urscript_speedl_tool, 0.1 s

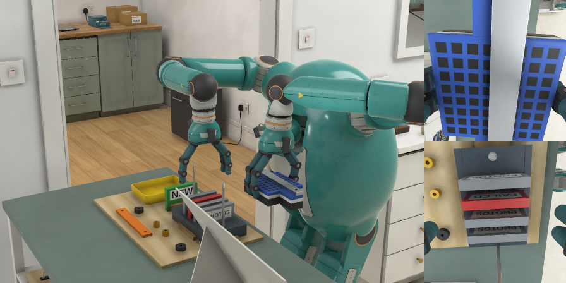R -23 632 1593, 1 100 1, 86 -1 51, 114, tips 0 -66 146, 12 65 147, -12 65 147. L 140 595 1408, -6 100 -2, 87 6 50, 95, tips 0 58 146, 12 -54 147, -12 -54 147. Base. Camera 797, 0 32 95, 100 0 0

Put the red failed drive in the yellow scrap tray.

speedl(in_tool([-0.001, -0.003, 0.128, 0.00, 0.00, 0.00]), a=5) # right
rq_move(24) # right
set_thumb([0.000, 0.000, 0.000]) # right
set_index([0.000, 0.000, 0.000]) # right
set_middle([0.000, 0.000, 0.000]) # right
speedl(in_tool([0.000, 0.000, 0.000, 0.00, 0.00, 0.00]), a=5) # left
rq_move(92) # left
set_thumb([0.000, 0.000, 0.000]) # left
set_index([0.000, 0.000, 0.000]) # left
set_middle([0.000, 0.000, 0.000]) # left
set_base([0.000, 0.000, 0.00])
